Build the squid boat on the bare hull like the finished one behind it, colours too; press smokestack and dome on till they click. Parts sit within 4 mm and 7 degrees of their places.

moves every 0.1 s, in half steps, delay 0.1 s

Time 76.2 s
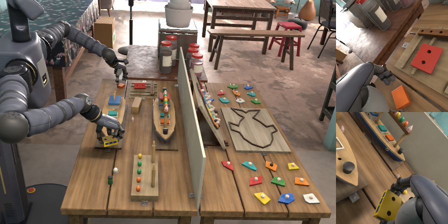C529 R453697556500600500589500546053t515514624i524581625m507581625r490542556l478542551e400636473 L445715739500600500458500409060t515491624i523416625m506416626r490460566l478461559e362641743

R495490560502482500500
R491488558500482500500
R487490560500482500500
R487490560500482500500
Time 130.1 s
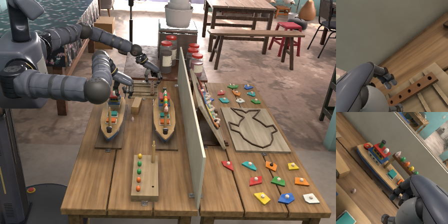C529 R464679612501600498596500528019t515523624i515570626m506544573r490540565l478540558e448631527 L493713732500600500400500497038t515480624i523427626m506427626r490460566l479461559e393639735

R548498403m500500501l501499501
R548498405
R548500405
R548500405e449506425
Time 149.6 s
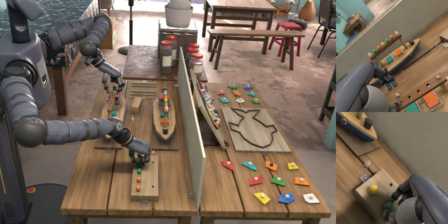C529 R486714536500600500596500529005t515532625i515561626m506543574r490540567l479539559e406643476 L449674621503600497400504504030t515475625i523431626m506431625r490460562l478460556e424618705

R500490500t502515494i503485494m500500497r500500497l501500497 L520510586502536500500r500500502e412528598
R498478500t502518494i503484494m500500497r500500497 L520510584502536502500
R496458508m500500497r500500497l501501497 L522510584502536502500r500501501
R490442522m500500497r500500497 L522510586502538500500
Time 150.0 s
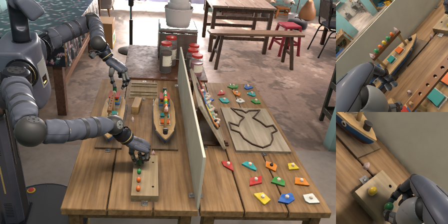C529 R486712536500600500596500529003t515533624i517559625m506544572r490540564l479539557e406642475 L454676640502600497405503530030t515475625i523431626m506431625r490459565l479461559e405624727

R479444550i501484494m500500497r500500497l500500498 L520510586502538500500
R467458579m500500497r500500497l500500498 L520510586502536500500
R464464591e542490523 L522512584502536500500
R462468595500500500500m500500497r500501497l500501498e549488527 L522512584502538500500
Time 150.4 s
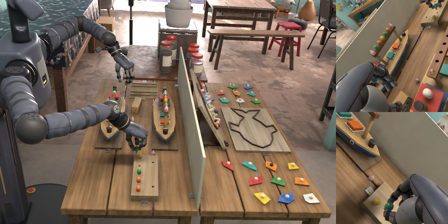C529 R481700547500600500596500529003t515533624i516559625m506544568r490540560l479540554e408641477 L458678659501600498417502555030t515475625i523431626m506431625r490460566l479461560e388629737

R460468595e555490535 L522510584502538500500
R460468595500500498500m500500497l500501498 L520512582502536500500
R460466595r499501499 L517520574502536500500
R460466593 L515534562504532500500
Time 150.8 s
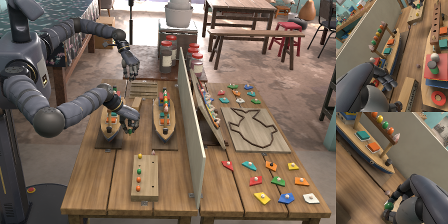C529 R473693568501600500596499529003t515533624i516559625m506544565r491541557l479541552e420638484 L463681677500600498435501576030t515475625i523431626m506431625r490460566l479461560e382633740

R462468593m500501498r499501499l500501499e567486567 L511556540502520500500
R462468595e567476577 L506574522
R460468595 L502578510e504518500
R460466595500500500500r500501499 L500570502e506514498
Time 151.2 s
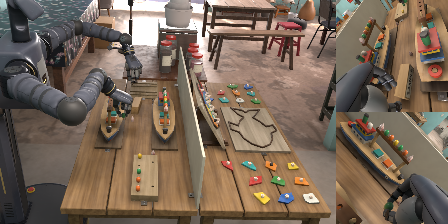C529 R464686588501600500596499529004t515533624i516559625m506545563r490542556l478542551e435635500 L465693687499600499448500585030t515475625i523431626m506431625r490460566l479461560e383637739

R460466595 L498548498e506510498
R460468593502500500500 L498530500e500506500
R460466593 L500512500
R462468591500500498500
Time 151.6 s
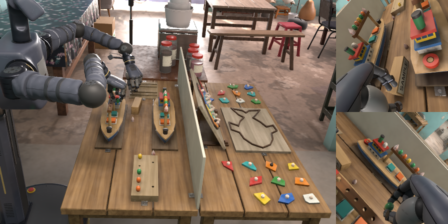C529 R454678612502600501596498528004t515533624i516559625m506545562r490542556l478542551e448629528 L465705688499600500447500585030t515475625i523431626m506431625r490460566l479461560e384639739

R467480579
R473496561
R485510534502498500500
R494518510
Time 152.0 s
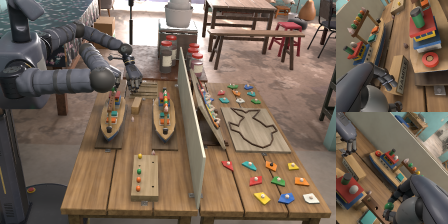C529 R447674627503600500596497528004t515533624i516559625m506545562r490542556l478542551e450627543 L465705688499600500447500585030t515475625i523431626m506431625r490460566l479461560e384639739

R500514498 L500500498
hold
hold
hold
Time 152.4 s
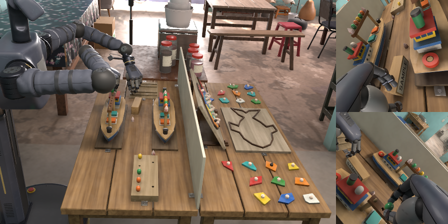C529 R447677628503600501596497529004t515533624i516559625m506545562r490542556l478542551e451628544 L465705687499600500447500585030t515475625i523431626m506431625r490460566l479461560e384639739

R500502500
R502504500500502502500
R502508500500502504500
R502510500
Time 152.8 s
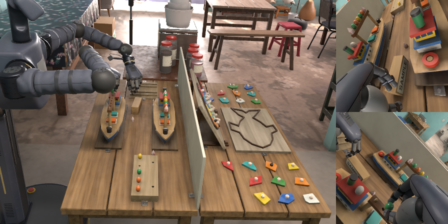C529 R447677628502600501596498529004t515533624i516559625m506545562r490542556l478542551e451629544 L465705687499600500447500585030t515475625i523431626m506431625r490460566l479461560e384639739

R502510500
R500508500
R500510500
R498510500
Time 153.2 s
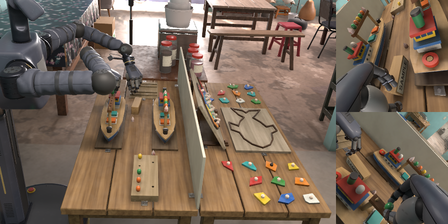C529 R447679628501600501596499528004t515533624i516559625m506545562r490542556l478542551e451630544 L465705688499600500447500585030t515475625i523431626m506431625r490460566l479461560e384639739

R500508500
R500508500
R500506498
hold
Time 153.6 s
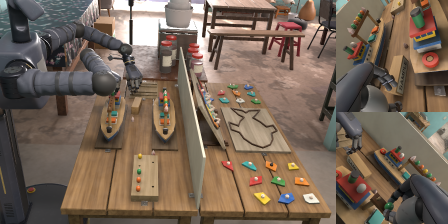C529 R447681628501600501596499528004t515533624i516559625m506545562r490542556l478542551e451632544 L465705688499600500447500585030t515475625i523431626m506431625r490460566l479461560e384639739

R500502500
hold
Rt503516494r500501500
hold
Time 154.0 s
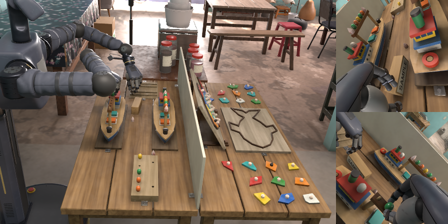C529 R447682628501600501596499528004t515533624i516559625m506545562r490543556l478542551e451632544 L465705687499600500447500585030t515475625i523431626m506431625r490460566l479461560e384639739

Lt500501500i501499500m500501500
Lt500509501i500490501m499509494
Lt499522501i496476501m499522477
Lt500531499i496469498m500522462
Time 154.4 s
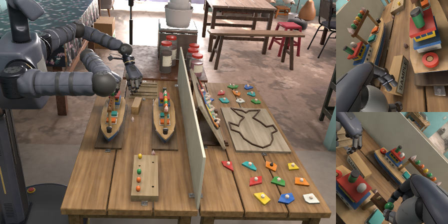C529 R447682628501600501596499528004t516533624i516559625m506545562r490543556l478542551e451632544 L465705687499600500447500585035t515480625i523424627m505437621r490460566l479461560e384639739

Lt500528497i494475496m502513463
Li495487497m501502476
Lm500502490
Lm500501494
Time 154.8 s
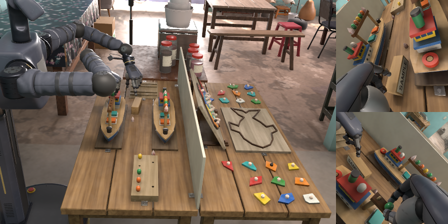C529 R447682628501600501596499528004t516533624i516559625m506545562r490543556l478542551e451632544 L465705687499600500447500585070t515510623i517395624m506455580r490460566l479461560e384639739

hold
hold
R500498500t501508498i501492498 L500500494t500487502i499508502
Rt501500500i500499500 L502500486t500484502i499511502
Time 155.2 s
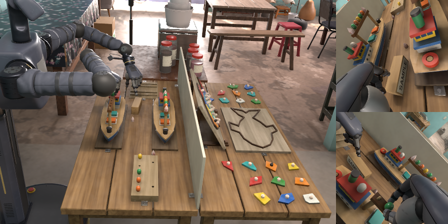C529 R447682628501600501596499528004t516533624i516559625m506545562r490543556l478542551e451632544 L465705687499600500447500585072t515512623i516394624m506456575r490460566l479461560e384639739

R500498500t500498500i500501500 L504500476t500486501i500512501
R500496498t500497500i500502500 L503500466t500491500i500511500
R500490498t500497500i500504500 L503502458t500491499i500510499
R500480498t500501500i500499500e498480498 L503502450t500490500i500511500
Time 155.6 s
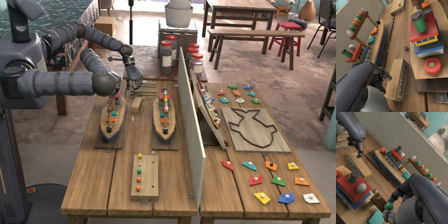C529 R447681628501600501596499528007t516531624i516561626m506545562r490543556l478542551e451632544 L466705683499600500447500585048t515495625i515409626m506456575r490460566l479461560e386639738

R502462494t500496500i500506500m500500502r500499502l500499501 L505502442t500489500i500512500
R506450482t499496500m500499507r500498506l501498505 L507502432t500490500i500512500
R517470450t499495500m500500506r500499504l500498504 L509502428t500491500i500511500e546492477
R526498417m500497505r500497504l501498504 L509502428t500492500i500505500e546490475
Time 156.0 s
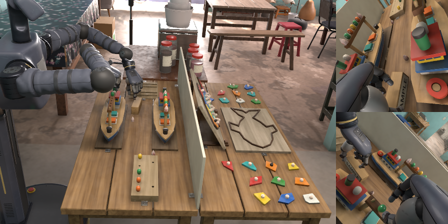C529 R448673625501600501596498528014t515527624i516567626m507544567r490541560l478540554e450626538 L467706668499600500447500585026t515481625i515426625m506457574r490460566l479461560e396639734

R532516401m500498504r500498504l500499504 L509502426t500497500i500504500e542494475
R532520399m500499504 L507502426t500500499e545496471
R530518403l500500503 L507502430t501495499i501508499m500500499r500500499l500500499
R530518405r500500502l501500502 L507504434500500498500t501500500i500501500m500499500r500500501l500499500
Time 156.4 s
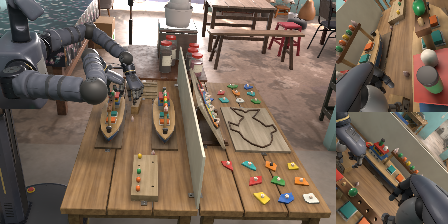C529 R454676606501600501596499528015t515525624i516568626m507542572r490539564l478539558e445629519 L469706654499600500447500585019t515477624i515430626m506457574r490460566l479461560e403638729

R532520403m500501501 L505508442t501494499i501506499m500500499r500500499l500500499
R532520401498500502500m500501501r500501501e432514403 L503512452t499501500i499497500m500500501r500500501l500500501
R532518403m500501501r500501501e428510413 L503514464t499501500
R532518405e425512421 L502516476
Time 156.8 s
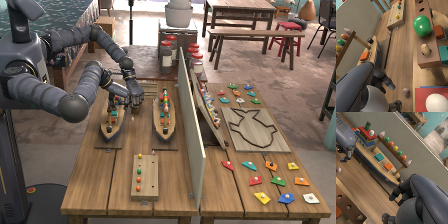C529 R462680585500600501596500529016t515525624i516568626m507543573r490540566l479539560e432634496 L470708641500600500447500585013t516473624i516435625m506456574r490460565l478461559e412638723

R532520403e421514429 L502518490
R532520403e421512437 L502516498
R532518403e425510449 L500508500
R532518403e431506459
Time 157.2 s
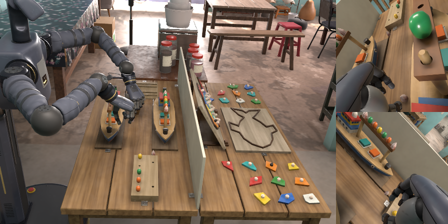C529 R469684564500600500596500529016t515525624i516568626m507543574r490540566l479539560e415637481 L471711638500600500447500585016t515475624i515431625m506456575r490460566l478461560e414640720

R530520403e435504465
R530520403e441502473
R532518403
R532518403
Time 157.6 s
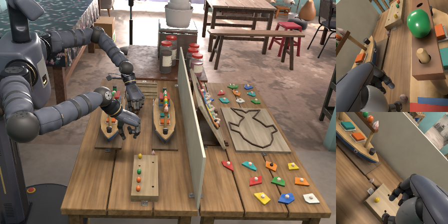C529 R477689539500600500596500528016t515525624i516568626m507543574r490540566l479539560e398638472 L471712638500600500447500585016t515475624i515431625m506456575r490460566l478461560e414640720

R532520403
R532520405
R528524417
R521530434
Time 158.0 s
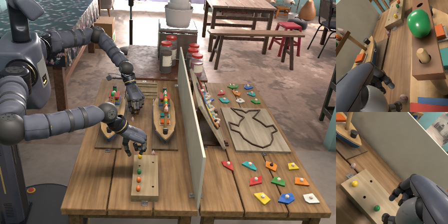C529 R483693521500600501596500528016t515525624i516568626m507543574r490540566l479539560e393638470 L471712638500600500447500585016t515475624i515431625m506456575r490460566l478461560e414640720

R513542460
R506548482498500500500
R502540496
R500528500
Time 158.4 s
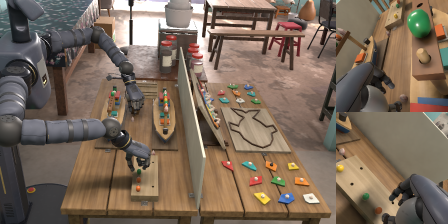C529 R487702511500600500596500528016t515525624i516568626m507543574r490540566l479539560e392640470 L471712638500600500447500585016t515475624i515431625m506456575r490460566l478461560e414640720

R498514502
hold
hold
hold
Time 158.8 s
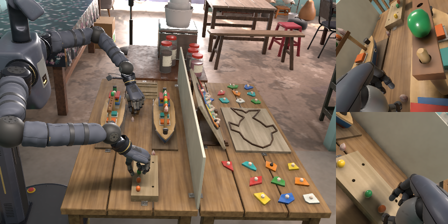C529 R486706511500600500596500528016t515525624i516568626m507543574r490540566l479539560e393640470 L471712638500600500447500585016t515475624i515431625m506456575r490460566l478461560e414640720

L500506500t500498500i500502500m500500499r500500499l501500499
L500514500t501492499i501508499m500500498r500499498l501500498
R500500500 L498522500t500497500i500503500m500500499r500500499l500500499
L498528500t500502500i500498500m500500501r500500501l500500501
L500532500m500500501r500500501l500500501
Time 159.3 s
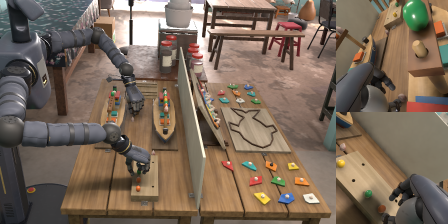C529 R486705511500600500596500528016t515525624i516568626m507543574r490540566l479539560e393640470 L471714638500600500447500585009t515470624i516436625m506456573r490460565l479461559e414641720

L500530500t500498501i500503501
L500524500i500503500
L500516500t500495500i500505500
L498508500t500494500i500506500
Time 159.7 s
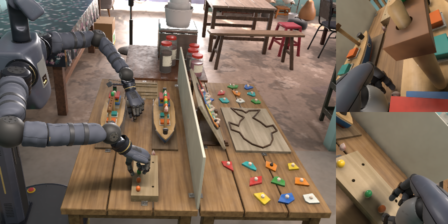C529 R486706511500600500596500528016t515525624i516568626m507543574r490540566l479539560e393640470 L471721638500600500447500585010t515471625i515435626m506456574r490460566l479461560e415645719

Lt500495500
Lt500496500i501506500
Lt500496498i501506498
Lt501490496i502512495m500500497r500500498l500500498
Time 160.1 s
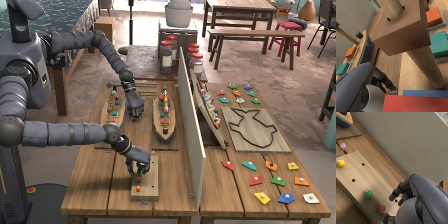C529 R486706511500600500596500528016t515525624i516568626m507543574r490540566l479539560e393640470 L470722637500600500447500585005t515467625i515439626m506456574r490460566l479461560e415645719

Lt502483494i503517493r500500497l501500497
L500490500t502482494m500500497r500500497
L500476500m500500497r500500497l501499497e500482502
L500452500m500500497r500500497e498472504
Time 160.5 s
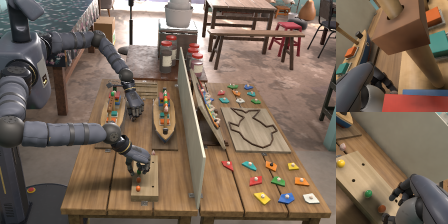C529 R487706511500600500596500528016t515525624i516568626m507543574r490540566l479539560e393640470 L470721638500600500447500585003t515467624i516441625m506456571r490460563l479461557e415645719

L500434500t503483494m500500497r500500497l500500498e496466506
L500420500m500500497r500500497l500500498
L500414500
L498410500m500500497r500499497l500499498
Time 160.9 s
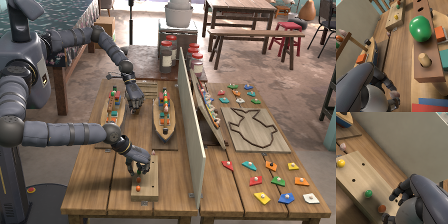C529 R486706511500600500596500528016t515525624i516568626m507543574r490540566l479539560e393640470 L471705638500600500447500585003t514466624i516441625m507456567r490460559l479460554e413636721

L492414500
L484430498500490500500t504484494m500500497l500499498e486458508
L478450496500478500500m500499498r499499499
L472462497500470500500
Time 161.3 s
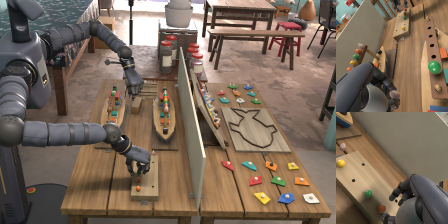C529 R486706511500600500596500528016t515525624i516568626m507543574r490540566l479539560e393640470 L468688637501600500443500582003t515466624i516441625m507456564r490459557l479459552e410627723

L468470499500464500500
L464474497500462500500t503484495r500498499l500499500
L462474495498464500500
L462474495498464498500
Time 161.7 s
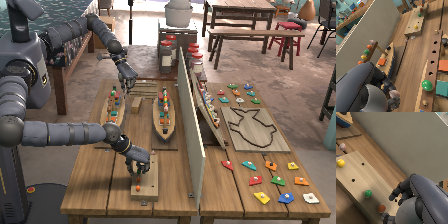C529 R486705511500600500596500528016t515525624i516568626m507543574r490540566l479539560e393640470 L462682637501600500425501567003t515466624i516441625m507455563r490458556l478459551e408623724

L460474497500462500500
L460474497500462500500
L462476495500462500500e508472488
L466486495498466500500e512474480
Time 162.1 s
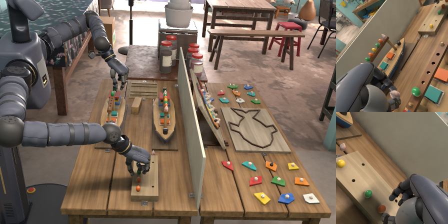C529 R486706511500600500596500528016t515525624i516568626m507543574r490540566l479539560e393640470 L453677636502600499410502543004t516466624i516441625m507455563r490457556l478458551e407620724

L470496497500472500500
L482510498500482500500
L494518498
L498516500
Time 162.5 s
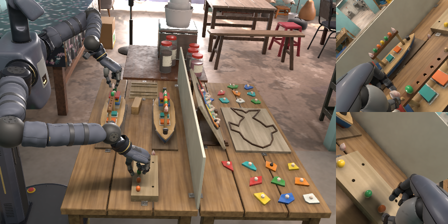C529 R486706511500600500596500528016t515525624i516568626m507543574r490540566l479539560e393640470 L447675635503600499403503523004t516466624i516441625m507455563r490457556l478458551e409616721

hold
hold
hold
L500500500
L500504502502500496500
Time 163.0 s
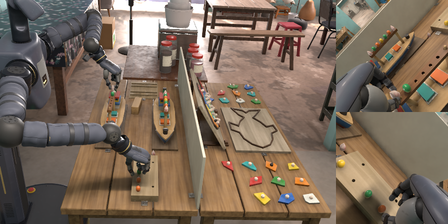C529 R486706511500600500596500528016t515525624i516568626m507543574r490540566l479539560e393640470 L447677635503600499403503523004t516466624i516441625m507455563r490457556l478458551e410617721

L498508502
L498508500
L500508500500500498500
L500510500
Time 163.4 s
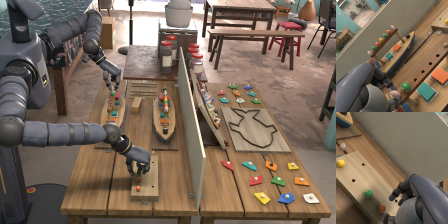C529 R486706511500600500596500528016t515525624i516568626m507543574r490540566l479539560e393640470 L447679635505600500403505523004t516466624i516441625m507455563r490457556l478458551e410618721

L498510500
L498510500
L500510500
L500508500
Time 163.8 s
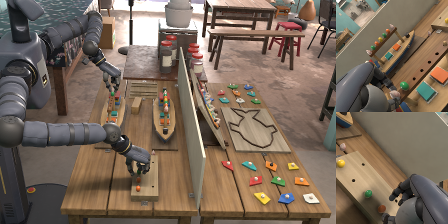C529 R486706511500600500596500528016t515525624i516568626m507543574r490540566l479539560e393640470 L447681635505600500403505523004t516466624i516441625m507455563r490457556l478458551e411619721

L500506500
Lt504483495i502515495
hold
hold
